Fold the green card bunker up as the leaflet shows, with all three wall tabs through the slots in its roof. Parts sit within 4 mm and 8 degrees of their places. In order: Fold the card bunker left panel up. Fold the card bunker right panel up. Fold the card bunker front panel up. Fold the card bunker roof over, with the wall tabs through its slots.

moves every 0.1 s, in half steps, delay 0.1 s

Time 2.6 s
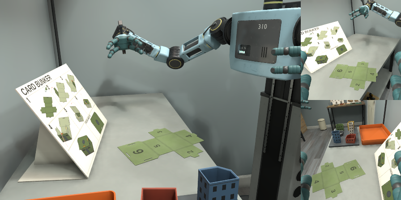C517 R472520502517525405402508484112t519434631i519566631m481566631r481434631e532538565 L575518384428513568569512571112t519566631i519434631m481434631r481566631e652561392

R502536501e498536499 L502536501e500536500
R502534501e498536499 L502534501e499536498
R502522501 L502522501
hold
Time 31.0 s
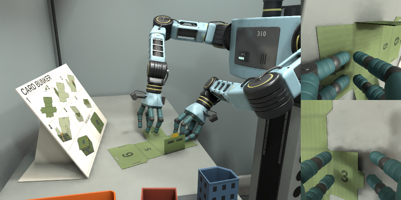C517 R495591462483596479453511588049t519467631i519532631m481531631r481468631e514500540 L525594450438572467437430466003t519510631i519491631m481491631r481511631e572540394

hold
Li500485504
Lm500486504
hold
Lm500485504
R502500499
R502504494501500498500 Li500484504e496492501
R505506491
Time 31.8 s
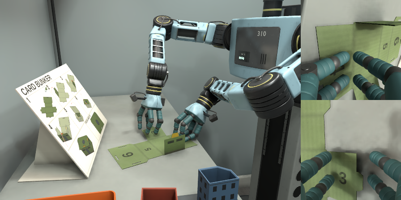C517 R495592463483596479453511588049t519467631i519532631m481532631r481468631e513500539 L525594449438572468437430466003t519510631i519491631m481491631r481511631e572540394

R506504485 Lm500485504e489482503
R509496482 L502508499i500484504m500485504
R509482482 L502506499e489480503
R512468480499500498500t500501500i500498500m500498500r500502500 Le489478503
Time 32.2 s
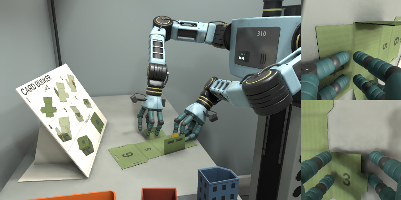C517 R496592461484597480453511588049t519467631i519532631m481532631r481468631e513501537 L525594449438572468437430466004t519510631i519490631m481490631r481511631e571538394

R513458477495500495500 Li500484504m500485504
R517454469490500491500 Le490480506
R521458462488500490500t500502500m500498500r500502500 L502506501
R521464460487500488500i500498500m500498500 Le490480507
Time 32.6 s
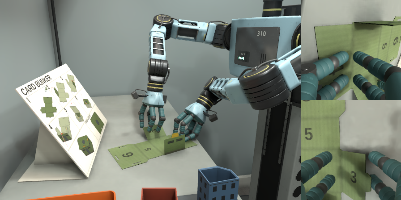C517 R497587457486597478454514588047t519468631i519531631m481531631r481469631e513499537 L525594449438572468437430466005t519510631i519489631m481489631r481511631e569535394

R519472462489500489500m500498500 Le490480506
R518480464487498488500t500502500i500498500m500497500r500502500 Le488476507
R518490464487498488500
R518498464487498488500i500498500r500502500 L502506501e490480506
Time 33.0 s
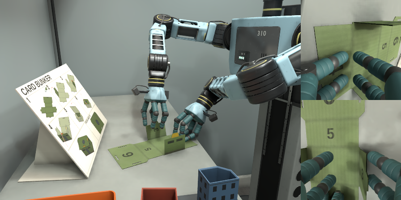C517 R501582451492596472455522586044t519470631i519530631m481530631r481471631e513499536 L525594449438572468437430466005t519510631i519489631m481489631r481511631e567531395

R518506464489500489500t500502500m500497500r500502500 Li500486503m500487503e490478506
R518514466488500490500m500497499r500502499
R517520469490500491500i500498499r500502499 Le492480508
R516524473t500502500i500498500m500497500r500502500 L504506501i500487503m500488503
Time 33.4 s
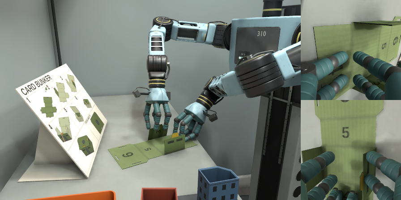C517 R503583445498594466456530585040t519472631i519528631m481528631r481473631e513501535 L525594449438572468437430466006t519510631i519488631m481488632r481511631e566528396

R515526477i500498500m500498500r500502500 L504504501e491478510
R512526480 Li500488503m500489503e492480506
R510526486498500499500t500501500i500498500m500498500r500502500
R507524490t500502500m500498500 Li500489503
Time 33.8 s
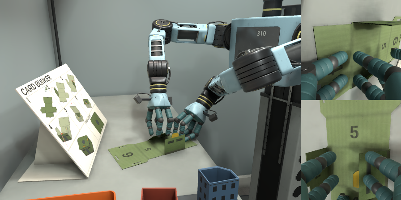C517 R506586441501593463457534584036t519473631i519526631m481526631r481475631e512504531 L525593449438572468437430466006t519510631i519488631m481488632r481511631e564525397

R506522493i500498500r500502500 Lm500490503
R505518495m500498500 Li500490503
Rm500500501r500499500 Lm500491502
Rm500501500r500499500 Li500491503
